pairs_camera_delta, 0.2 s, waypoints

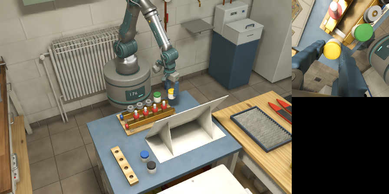R 144 -37 1600, 5 78 62, -69 -42 59, 43. Base. Camera 1973, -5 -78 -63

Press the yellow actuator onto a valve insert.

position x=-43 y=-26 z=-29 rotation rx=-0.1 ry=+3.1 rz=+4.0 grip=-10 | base forward=+0 left=+0 turn_left=+0.0
